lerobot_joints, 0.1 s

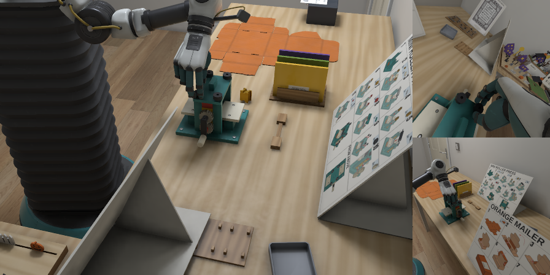R joints 35 8 70 -32 -110 93, 496 -399 136, 0 0 -100, -31 -95 0, 17, tips 15 29 124, 24 60 126, 6 62 125, -10 40 66, -21 39 60. Torso joints 428. Base. Camera 522 -1348 720, -1 79 -61, 100 0 -1
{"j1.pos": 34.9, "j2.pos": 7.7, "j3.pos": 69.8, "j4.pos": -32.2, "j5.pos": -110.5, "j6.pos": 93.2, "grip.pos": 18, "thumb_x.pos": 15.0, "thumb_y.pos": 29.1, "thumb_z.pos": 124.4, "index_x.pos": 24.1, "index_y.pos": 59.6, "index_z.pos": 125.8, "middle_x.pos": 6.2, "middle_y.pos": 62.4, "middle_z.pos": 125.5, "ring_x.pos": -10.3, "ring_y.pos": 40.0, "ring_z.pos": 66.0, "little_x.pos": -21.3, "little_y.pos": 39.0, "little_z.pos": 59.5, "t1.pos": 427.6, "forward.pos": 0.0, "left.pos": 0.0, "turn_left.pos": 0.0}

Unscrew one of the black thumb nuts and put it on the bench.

{"j1.pos": 27.2, "j2.pos": 9.1, "j3.pos": 82.8, "j4.pos": -28.8, "j5.pos": -101.5, "j6.pos": 72.3, "grip.pos": 1, "thumb_x.pos": 17.0, "thumb_y.pos": 48.1, "thumb_z.pos": 118.4, "index_x.pos": 22.1, "index_y.pos": 50.6, "index_z.pos": 121.8, "middle_x.pos": 6.2, "middle_y.pos": 54.4, "middle_z.pos": 121.5, "ring_x.pos": -10.3, "ring_y.pos": 40.1, "ring_z.pos": 63.1, "little_x.pos": -20.3, "little_y.pos": 39.0, "little_z.pos": 56.5, "t1.pos": 427.5, "forward.pos": 0.0, "left.pos": 0.0, "turn_left.pos": 0.0}
